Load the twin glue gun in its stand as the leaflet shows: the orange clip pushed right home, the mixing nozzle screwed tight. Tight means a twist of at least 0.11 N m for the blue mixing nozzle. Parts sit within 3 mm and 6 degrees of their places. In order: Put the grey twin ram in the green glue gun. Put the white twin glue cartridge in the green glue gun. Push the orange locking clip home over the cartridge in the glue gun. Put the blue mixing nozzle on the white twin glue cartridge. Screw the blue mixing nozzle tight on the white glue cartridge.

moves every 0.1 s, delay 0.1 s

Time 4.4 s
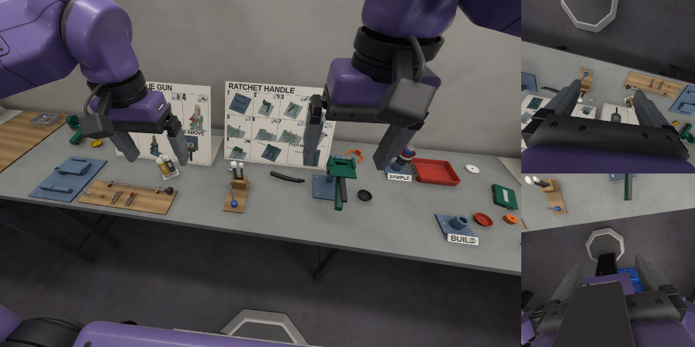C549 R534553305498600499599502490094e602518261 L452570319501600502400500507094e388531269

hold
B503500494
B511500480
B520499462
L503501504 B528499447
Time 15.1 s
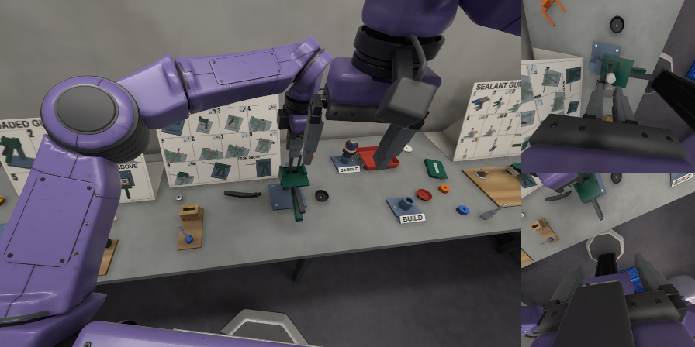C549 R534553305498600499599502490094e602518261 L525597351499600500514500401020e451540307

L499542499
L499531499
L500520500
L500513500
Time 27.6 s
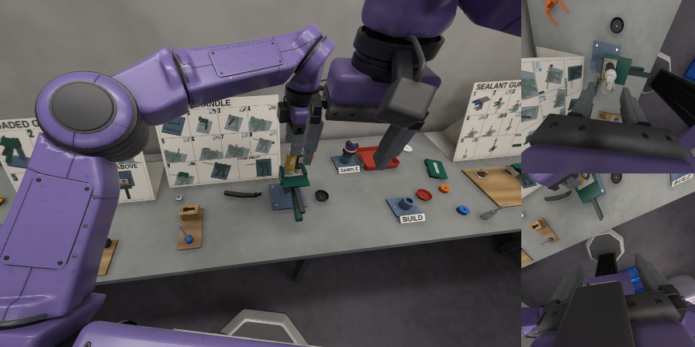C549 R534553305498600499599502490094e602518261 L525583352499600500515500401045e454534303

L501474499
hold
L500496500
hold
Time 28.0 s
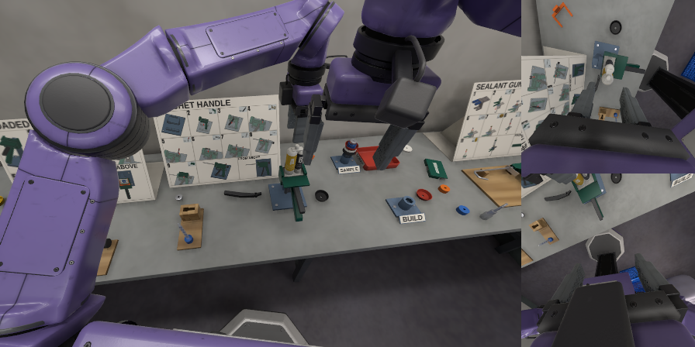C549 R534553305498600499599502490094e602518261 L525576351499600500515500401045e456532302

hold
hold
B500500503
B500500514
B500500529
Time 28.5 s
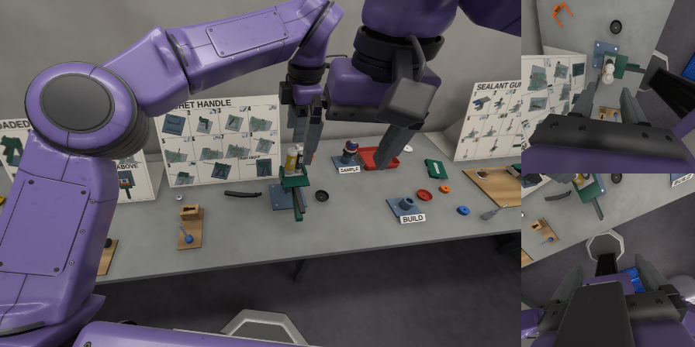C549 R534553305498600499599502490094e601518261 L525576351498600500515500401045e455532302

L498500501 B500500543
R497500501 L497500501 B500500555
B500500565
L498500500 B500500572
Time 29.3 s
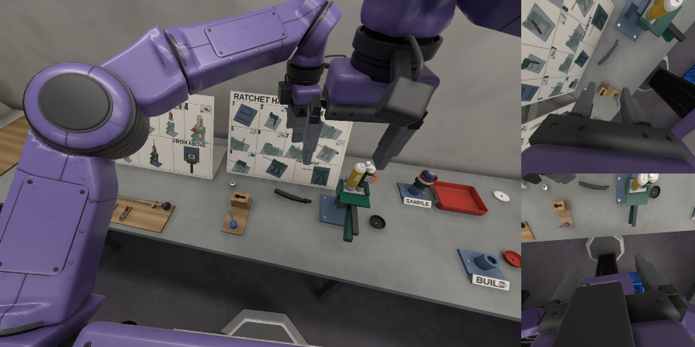C549 R533553305498600499599502490094e603518259 L525577351499600500515500401045e457532303

B500500554
L501500500 B499500541
B499500527
L502500498 B500500512
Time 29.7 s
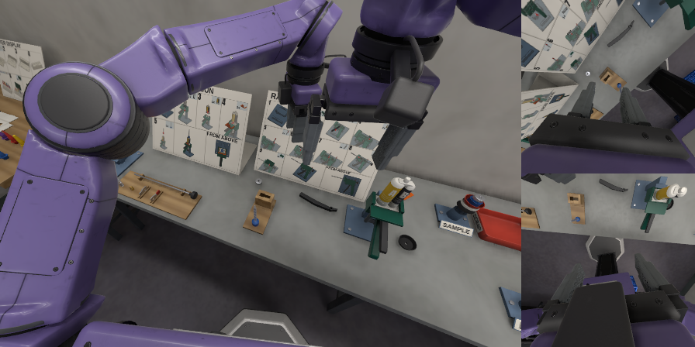C549 R534553305498600499599502490094e602518260 L525577351499600500515500401045e456532302

R502500499 L503500499
R502500500
L501500500
hold
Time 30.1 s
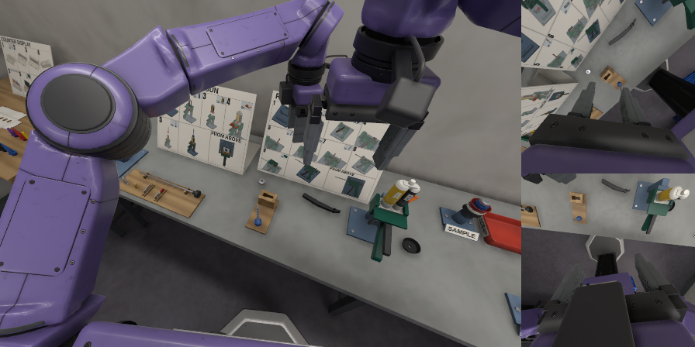C549 R534553305498600499599502490094e602518261 L525577351498600500515500401045e455532301

hold
hold
hold
R513504507500503500497 L490500505
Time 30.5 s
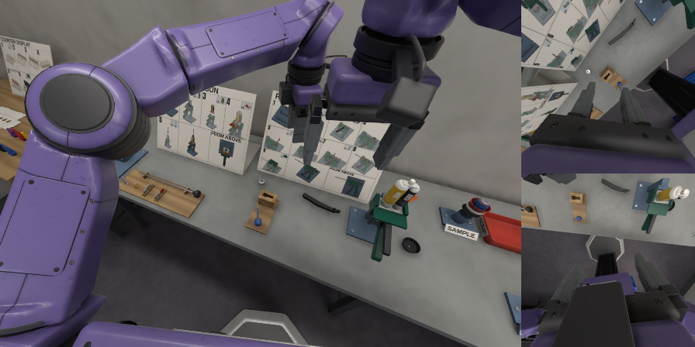C549 R534553305498600499599502490094e602518261 L525576351499600500515500401045e456532302

R526509515500507500490 L478499510
R543516524500512500495 L464498518
R554521530500515500497 L458499522
R562523532500517500500 L454498525
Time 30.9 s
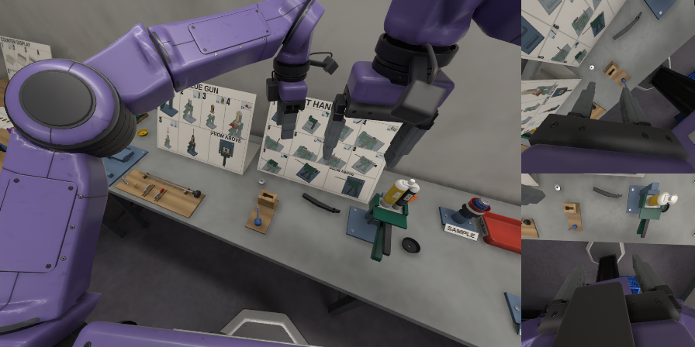C549 R544557311498600499598502480086e606520260 L517576356499600500515500401045e451532302

R565523532500518500494 L453498525
R565524531500518499500 L452498525
R563527532500518499495 L452498524
R561532532500517499500 L452499524
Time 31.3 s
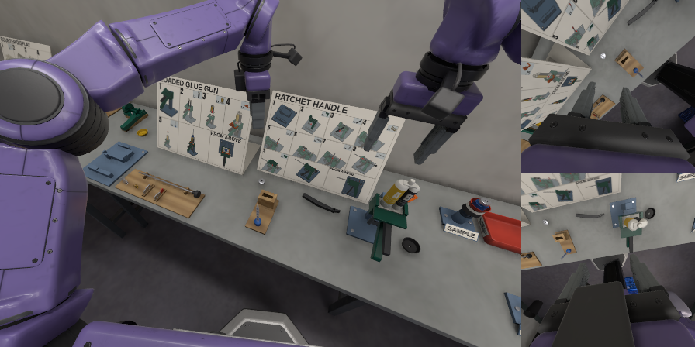C549 R567566322497600499591502458071e616528258 L499576365499600500515500401045e441532303

R559536532501517499496 L453500524
R558539530501516499500 L454500523
R557541529501516499496 L455499522
R556543529500515499500 L461499519
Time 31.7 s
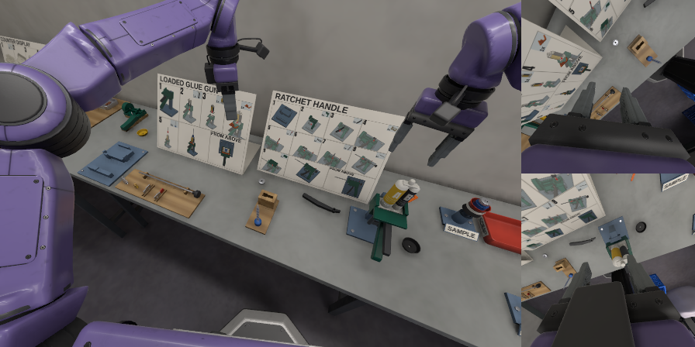C549 R591581335497600500579502438064e622537258 L480575374499600500515500401045e433534303

R555545529500515499496 L470500515
R554549528501514499500 L483500509
R553552526501514499496
R551553524501514500500
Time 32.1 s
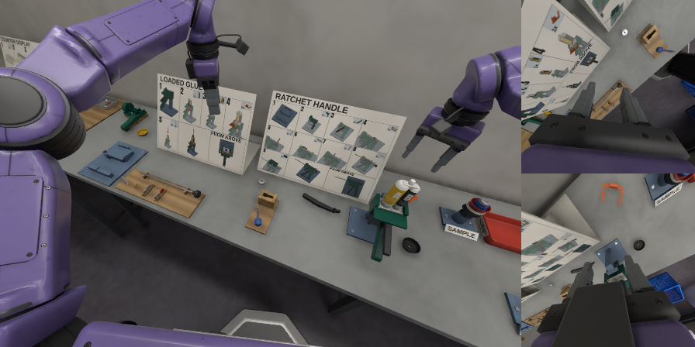C549 R609596343497600500568501426055e624543261 L472575378499600500515500401045e431535304

R549552523501514500497
R548552524501513499500
R548552525501513499496
R547551525501513499500
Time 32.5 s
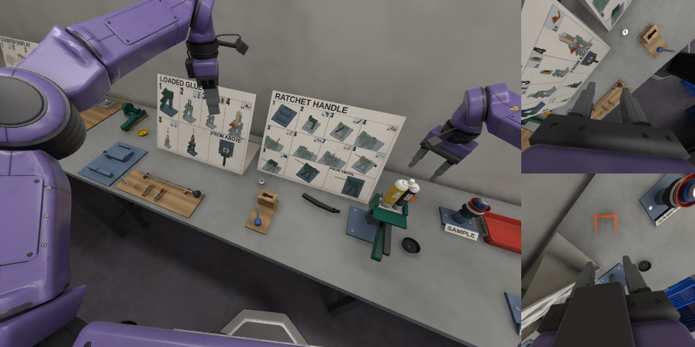C549 R629618353497600499552501415049e622553271 L472575378498600500515500401045e431535304

R543547522502512499500
R532540516502508499500
R519531510501505499500
R508522506 L499500499
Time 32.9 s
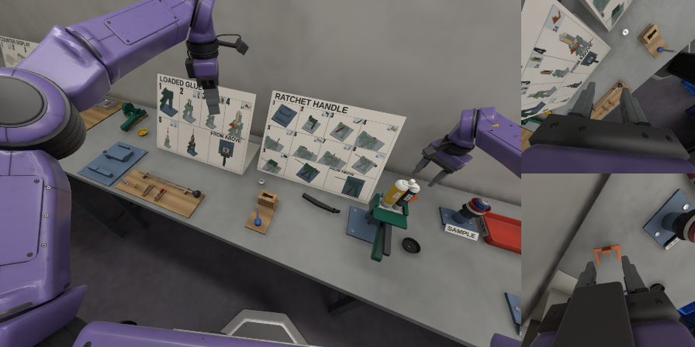C549 R641632359497600500542501409049e618561279 L472575378498600500515500401045e431535304

R502515503
R500509502
R499505501501500500500
R499503500
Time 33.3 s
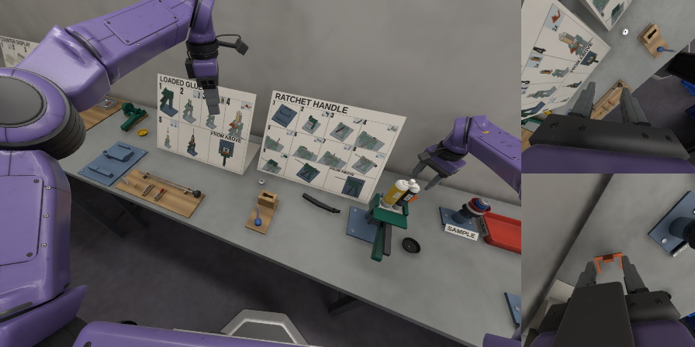C549 R642637360498600500541501409049e617565282 L472575378498600500515500401045e431535304

R499502500
hold
hold
hold
R500509500500500500496
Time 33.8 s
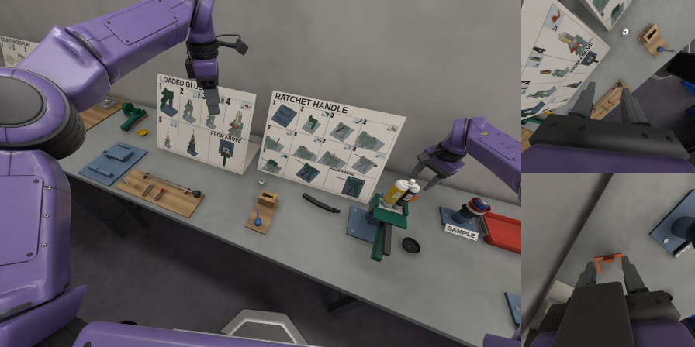C549 R642638360498600501541502409049e617566282 L472575378498600500515500401045e431535304

R499518500500500500493
R499523500
R499521500
R500515500
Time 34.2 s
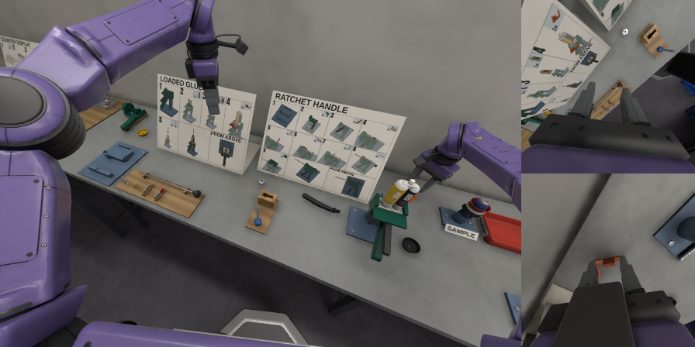C549 R641644360498600501541502409042e616569283 L472575378498600500515500401045e431535304

R500511500
hold
R500503500500500500503
hold
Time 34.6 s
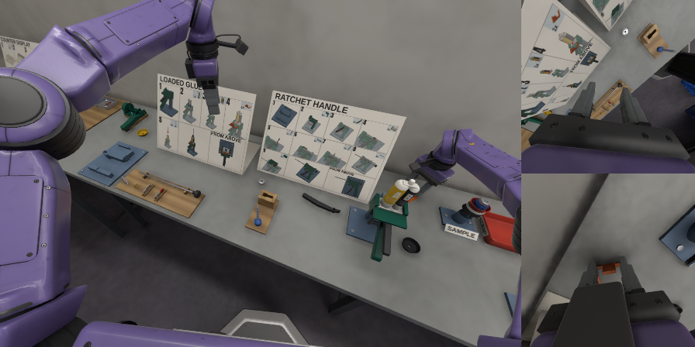C549 R641648360498600501541502409042e616571284 L472575378498600500515500401045e431535304

R499500500500500500460
R499499500500500500460
R500499500500500500473
hold
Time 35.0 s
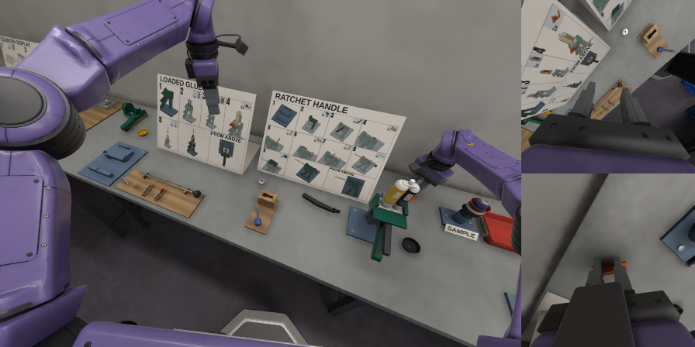C549 R641648360498600501541502409023e616571284 L472575378498600500515500401045e431535304

R500498500
R500487499
R500475499
R500468499
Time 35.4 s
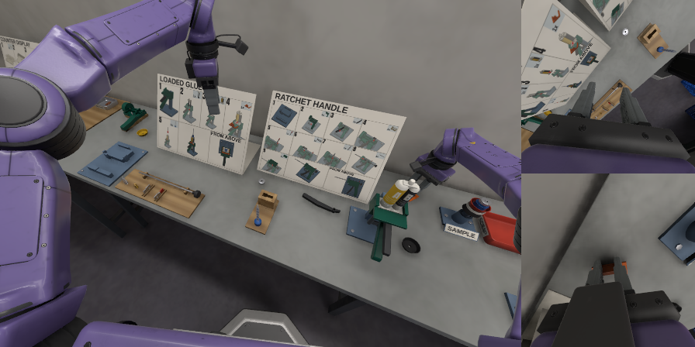C549 R641646360498600501541502409023e616570283 L472575378498600500515500401045e431535304

R499470499
R500480499500500500500
hold
R500498500
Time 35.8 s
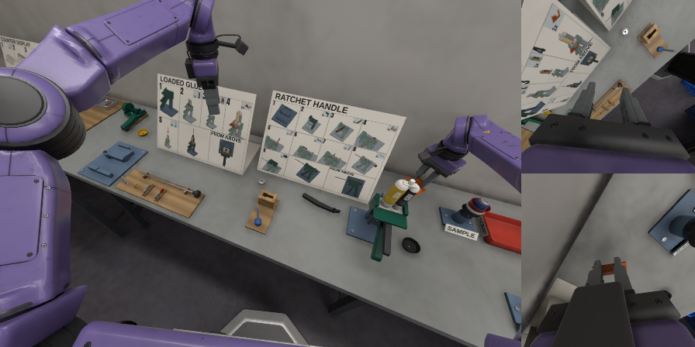C549 R641636360498600501541502409023e617565281 L472575378498600500515500401045e431535304

hold
hold
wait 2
R496493491500506500500
R491485480500514500500
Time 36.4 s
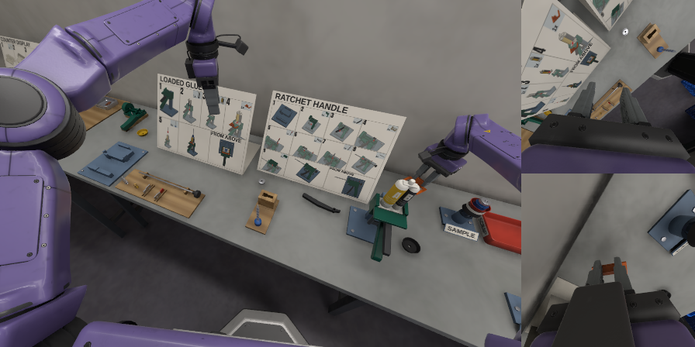C549 R641636360498600501541502409023e617565281 L472575378498600500515500401045e431535304

R484476463500526500500
R478472449500535500500
R473470441500540501500
R472470439499542501500
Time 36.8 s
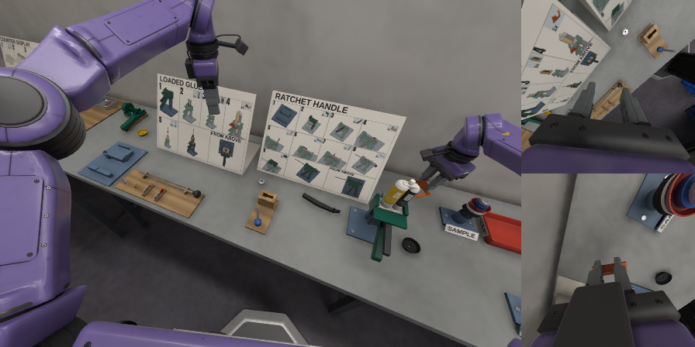C549 R636629348499600502515503401023e627558267 L472575378499600500515500401045e431535304

R472471439498543501500
R473472439498543501500
R472471439498544501500
R470471439498545501500
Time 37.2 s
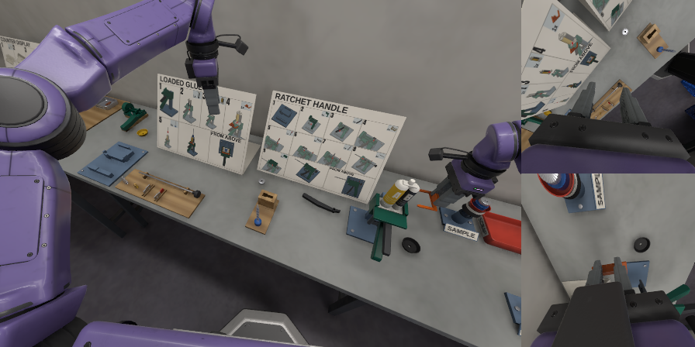C549 R626618326500600503462503407023e635562243 L472575378499600500515500401045e431535304

R467470441498547500500
R463471444498549500500
R457474452498551500500e498519484
R450479462498552501500e499502494
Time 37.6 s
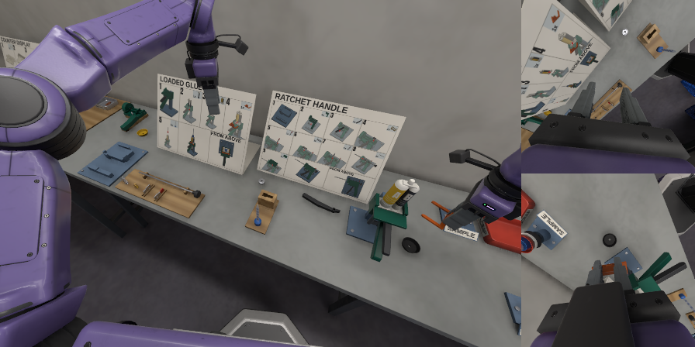C549 R614607305501600503418503443023e637578229 L472575378498600500515500401045e431535304

R444487480498550501500
R440495496499547501500
R441502509499542501500
R446507515500537501500e496451532
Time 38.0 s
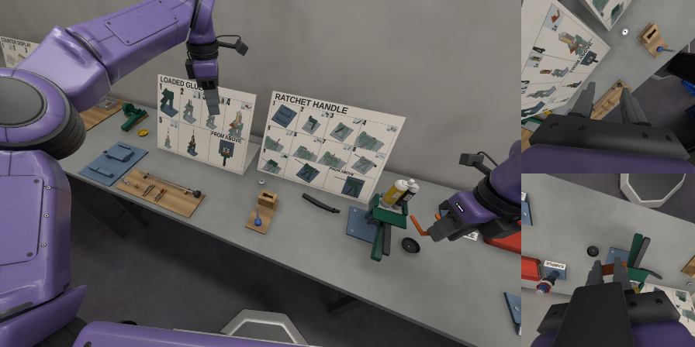C549 R594602296503600501400503503023e637575230 L472575378498600500515500401045e431535304

R461512515500526501500e495466528
R477515513501515502500e496484518
R492514509501507502500e497496510
R499511506
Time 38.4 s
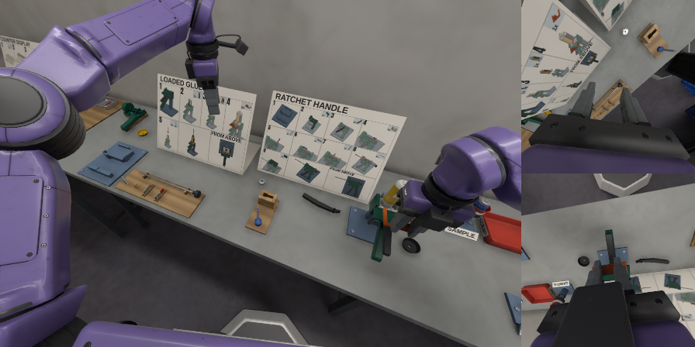C549 R579605301503600500407503538023e636560240 L472575378499600500515500401045e432535304

R500508504
R500505503
R500503502
hold
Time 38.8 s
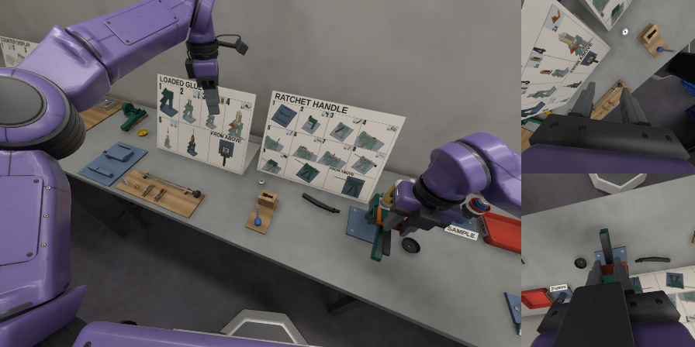C549 R578609304502600501408501540023e635561241 L472575378498600500515500401045e431535304

R501502500
hold
hold
hold
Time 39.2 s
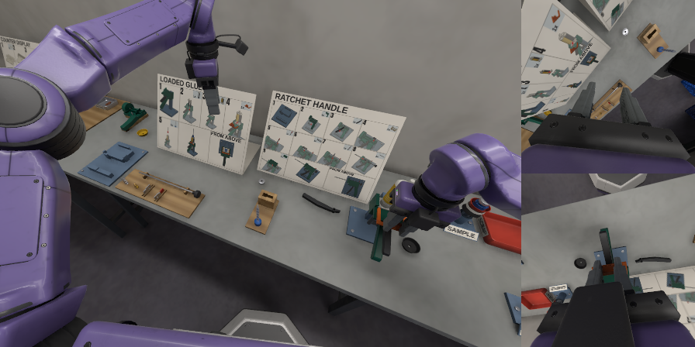C549 R579609304502600501408501540023e635561241 L472575378498600500515500401045e431535304

R501501503499500500500
R502503506
R504503511
R505502514
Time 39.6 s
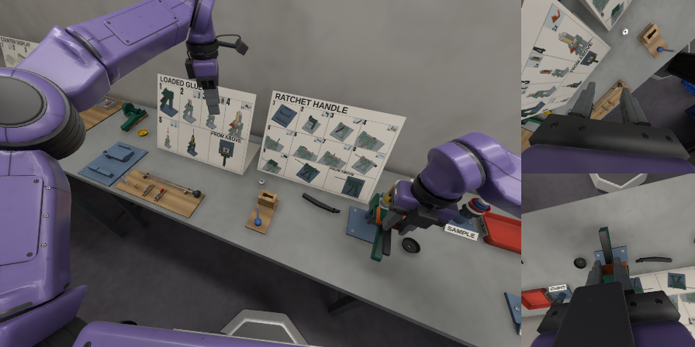C549 R579610306502600500408502540023e635560243 L472575378498600500515500401045e431535304

R507501517
R508500518500499500500
R507500516
R505500512
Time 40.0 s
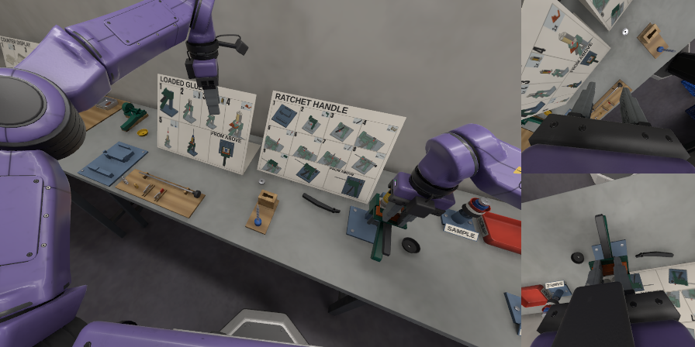C549 R582610311502600499408502539023e634558245 L472575378498600500515500401045e431535304

R503499507
R502499504
R501499502
hold
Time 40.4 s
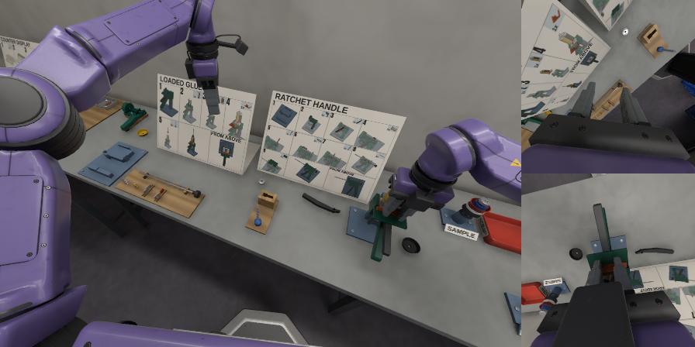C549 R583610314502600499408502539023e634556247 L472575378498600500515500401045e431535304

hold
R500500500
hold
hold
R500500500500500500514
R500500500500500500513
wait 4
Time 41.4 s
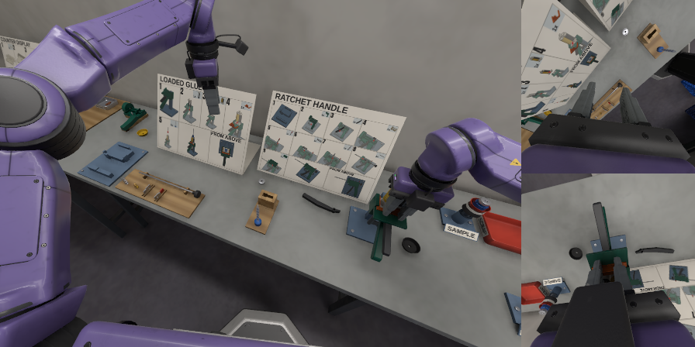C549 R583610314502600500408502539024e634556247 L472575378498600500515500401045e431535304

hold
hold
R498494495
R494483486
R480477484500499500500
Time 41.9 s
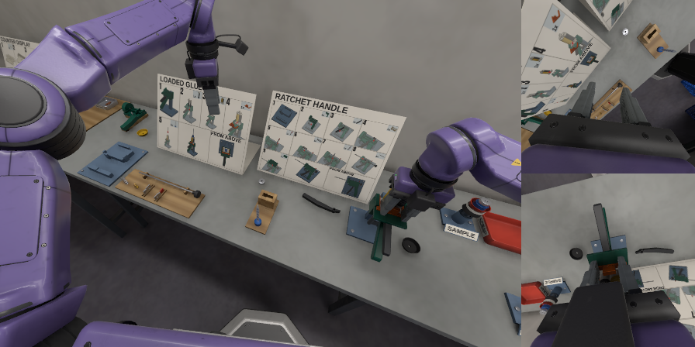C549 R582609313502600499408502539036e634556246 L472575378498600500515500401045e431535304

R459480489500497500500
R440491499500494500500
R430502510500492500500
R425508516500492500500
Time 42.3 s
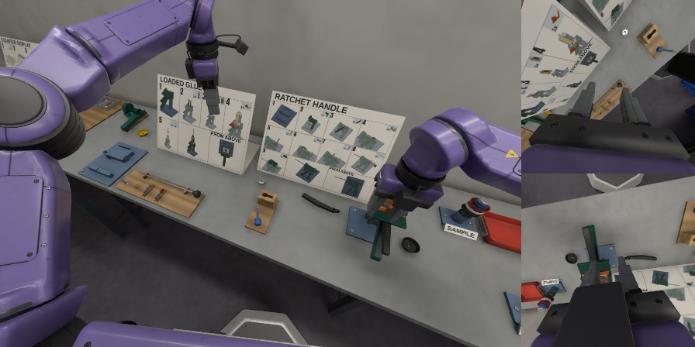C549 R564603311503600500406503534036e628547256 L472575378498600500515500401045e431535304

R424509518500492501500
R424509517500492501500
R424510517501491502500
R424511517501491502500
